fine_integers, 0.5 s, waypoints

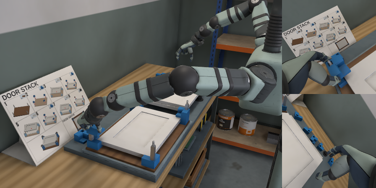R 514 -376 222, 1 0 -100, 99 11 1, 62, tips 12 2 105, 20 77 105, 5 77 105, -8 34 55. L 618 413 129, 0 -42 -91, -100 1 0, 46, tips 13 -8 105, 19 -67 105, 5 -66 105, -8 -36 47. Base. Camera 29 1211 716, 40 -82 -41, -89 -45 3
51378,-37599,22193,20974,23329,141,6215,1241,194,10451,2035,7661,10509,546,7675,10522,-848,3387,5511,61798,41317,12873,19681,-19959,4362,4643,1264,-753,10456,1935,-6662,10516,502,-6650,10513,-834,-3576,4670,0,0,0

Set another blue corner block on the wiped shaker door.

51457,-37591,22159,20982,23338,134,6193,1230,224,10452,2032,7680,10507,539,7723,10518,-850,3387,5409,61838,41294,9542,19668,-19974,4426,4758,1261,-633,10455,1948,-6761,10517,507,-6749,10514,-829,-3485,4746,2,5,-2
